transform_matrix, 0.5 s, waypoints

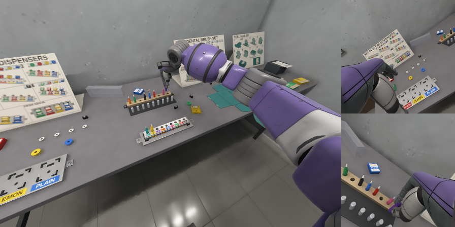R 705 -253 110, 2 0 -100, 100 0 2, 1, tips 15 34 124, 16 56 125, 7 44 66, -10 40 59. L 379 358 322, 0 0 -100, -100 0 0, 96, tips 15 12 123, 21 -106 124, 4 -106 125, -13 -107 122. Base. Head -25 45. Camera 184 -35 442, 64 -31 -70, -43 -90 0
right matrix: -0.001 1.000 0.016 0.705 1.000 0.001 -0.004 -0.253 -0.004 0.016 -1.000 0.110; gripper: 0.001; thumb: 0.015 0.034 0.124; index: 0.016 0.056 0.125; middle: 0.007 0.044 0.066; ring: -0.010 0.040 0.059
left matrix: 0.000 -1.000 0.000 0.379 -1.000 0.000 -0.001 0.358 0.001 0.000 -1.000 0.322; gripper: 0.096; thumb: 0.015 0.012 0.123; index: 0.021 -0.106 0.124; middle: 0.004 -0.106 0.125; ring: -0.013 -0.107 0.122
base: 0.000 0.000 0.000
head: -0.445 0.778

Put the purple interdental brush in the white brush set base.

right matrix: -0.002 1.000 0.006 0.604 1.000 0.002 0.001 -0.185 0.001 0.006 -1.000 0.113; gripper: 0.000; thumb: 0.016 0.047 0.119; index: 0.018 0.043 0.120; middle: 0.007 0.045 0.063; ring: -0.010 0.042 0.056
head: -0.443 0.777
